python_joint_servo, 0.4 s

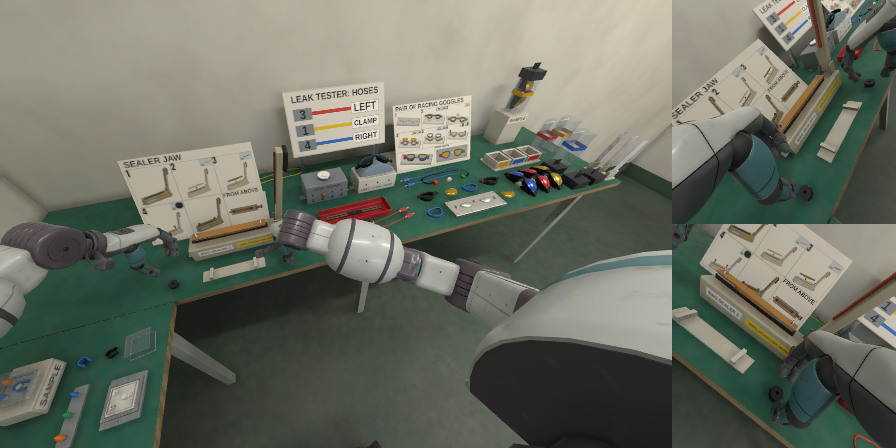R joints 45 34 -42 113 13 -80 52, 667 -132 48, 1 1 -100, 100 -7 1, 46, tips 22 25 154, 33 91 155, 9 91 155. L joints 81 51 -72 96 71 -48 0, 763 199 122, 1 0 -100, -74 67 -1, 46, tips 21 -24 153, 34 -92 155, 9 -91 155. Torso joints 492. Base. Camera 176 -39 706, 58 -34 -74, -50 -86 0
right.servo_j([0.793, 0.598, -0.741, 1.964, 0.235, -1.403, 0.910])
right.gripper.move(0.046)
right.move_thumb(0.022, 0.025, 0.154)
right.move_index(0.033, 0.091, 0.155)
right.move_middle(0.009, 0.091, 0.155)
left.servo_j([1.407, 0.892, -1.256, 1.668, 1.231, -0.834, -0.004])
left.gripper.move(0.046)
left.move_thumb(0.021, -0.024, 0.153)
left.move_index(0.034, -0.092, 0.155)
left.move_middle(0.009, -0.091, 0.155)
torso.move(0.492)
base.move(0.000, 0.000, 0.000)

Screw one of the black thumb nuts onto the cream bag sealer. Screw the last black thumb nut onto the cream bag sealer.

right.servo_j([0.792, 0.597, -0.742, 1.965, 0.233, -1.404, 0.911])
left.servo_j([1.347, 0.878, -1.279, 1.540, 1.434, -0.771, -0.385])
left.move_thumb(0.021, -0.025, 0.153)
left.move_index(0.033, -0.092, 0.155)
